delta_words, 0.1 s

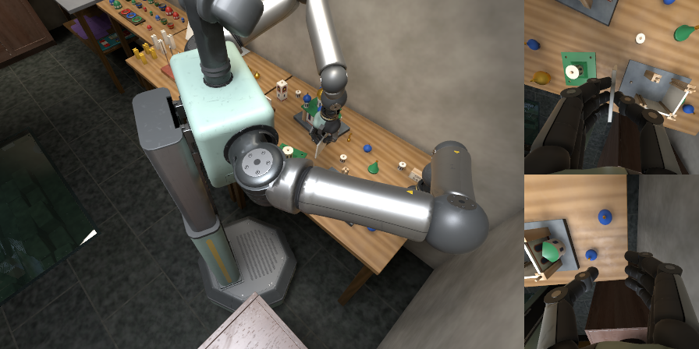R 429 894 435, 0 100 1, 67 0 -74, 39, tips 0 -29 145, 23 27 147, 0 28 147, -23 28 146. L 183 835 726, 0 98 17, 82 10 -57, 0, tips 0 10 145, 23 -8 147, 0 -8 146, -23 -7 147. Base. Camera 1865, -4 82 56, 100 5 0

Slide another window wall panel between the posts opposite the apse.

R right 0 open 1t500499500i500500500m500500500r500500500 L right 29 up 1 near 43 cw 7t500469481i500517492m500514493r500518492 B500500500
